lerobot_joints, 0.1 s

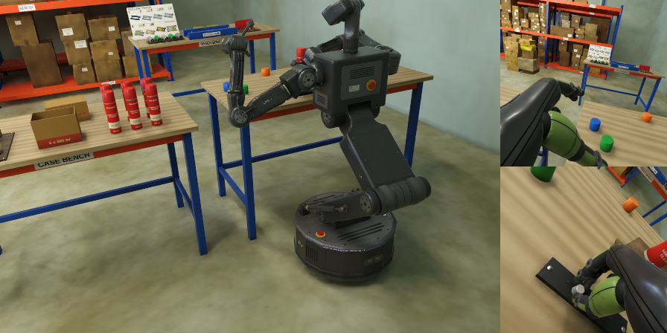R joints 101 10 -95 117 61 -88 101, 389 67 830, 0 1 -100, 99 16 0, 8, tips 15 33 125, 24 57 126, 6 56 125, -10 40 65, -21 39 59. L joints -1 64 69 128 89 -84 61, 336 396 1094, 60 -56 -57, -80 -49 -36, 96, tips 15 12 123, 23 -106 124, 6 -106 125, -10 -40 66, -21 -39 59. Torso joints 245. Base. Camera -1461 1031 1472, 83 -30 -46, -37 -93 -6
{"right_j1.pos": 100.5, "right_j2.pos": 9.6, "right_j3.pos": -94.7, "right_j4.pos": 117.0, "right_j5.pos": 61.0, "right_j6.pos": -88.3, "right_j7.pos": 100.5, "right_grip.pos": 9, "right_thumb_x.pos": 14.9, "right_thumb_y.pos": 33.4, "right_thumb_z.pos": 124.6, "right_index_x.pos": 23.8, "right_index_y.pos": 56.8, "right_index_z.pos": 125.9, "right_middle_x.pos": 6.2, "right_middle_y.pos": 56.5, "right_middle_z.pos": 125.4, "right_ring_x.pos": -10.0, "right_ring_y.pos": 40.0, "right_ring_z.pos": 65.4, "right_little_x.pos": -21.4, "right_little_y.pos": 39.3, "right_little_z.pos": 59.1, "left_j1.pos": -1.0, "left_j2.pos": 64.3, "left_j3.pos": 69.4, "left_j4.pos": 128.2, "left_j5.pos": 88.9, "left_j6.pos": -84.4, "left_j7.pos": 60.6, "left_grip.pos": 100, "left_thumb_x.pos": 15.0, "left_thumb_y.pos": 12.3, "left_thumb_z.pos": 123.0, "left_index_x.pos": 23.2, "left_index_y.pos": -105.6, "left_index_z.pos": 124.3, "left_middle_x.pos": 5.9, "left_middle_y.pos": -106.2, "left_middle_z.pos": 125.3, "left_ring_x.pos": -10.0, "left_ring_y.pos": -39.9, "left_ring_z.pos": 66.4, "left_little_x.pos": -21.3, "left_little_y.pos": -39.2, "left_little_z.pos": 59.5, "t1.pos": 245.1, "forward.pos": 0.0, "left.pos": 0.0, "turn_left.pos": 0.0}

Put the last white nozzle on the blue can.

{"right_j1.pos": 101.2, "right_j2.pos": 10.0, "right_j3.pos": -93.9, "right_j4.pos": 117.1, "right_j5.pos": 62.0, "right_j6.pos": -88.6, "right_j7.pos": 100.0, "right_grip.pos": 0, "right_thumb_x.pos": 15.9, "right_thumb_y.pos": 47.4, "right_thumb_z.pos": 120.6, "right_index_x.pos": 22.8, "right_index_y.pos": 48.8, "right_index_z.pos": 123.9, "right_middle_x.pos": 6.2, "right_middle_y.pos": 51.5, "right_middle_z.pos": 123.4, "right_ring_x.pos": -10.0, "right_ring_y.pos": 40.0, "right_ring_z.pos": 63.0, "right_little_x.pos": -20.4, "right_little_y.pos": 39.2, "right_little_z.pos": 56.6, "left_j1.pos": -1.0, "left_j2.pos": 64.3, "left_j3.pos": 69.5, "left_j4.pos": 128.2, "left_j5.pos": 88.9, "left_j6.pos": -84.4, "left_j7.pos": 60.6, "left_grip.pos": 100, "left_thumb_x.pos": 15.0, "left_thumb_y.pos": 12.0, "left_thumb_z.pos": 123.1, "left_index_x.pos": 23.3, "left_index_y.pos": -105.6, "left_index_z.pos": 124.3, "left_middle_x.pos": 6.0, "left_middle_y.pos": -106.2, "left_middle_z.pos": 125.3, "left_ring_x.pos": -10.0, "left_ring_y.pos": -39.9, "left_ring_z.pos": 66.4, "left_little_x.pos": -21.0, "left_little_y.pos": -39.3, "left_little_z.pos": 59.4, "t1.pos": 245.1, "forward.pos": 0.0, "left.pos": 0.0, "turn_left.pos": 0.0}
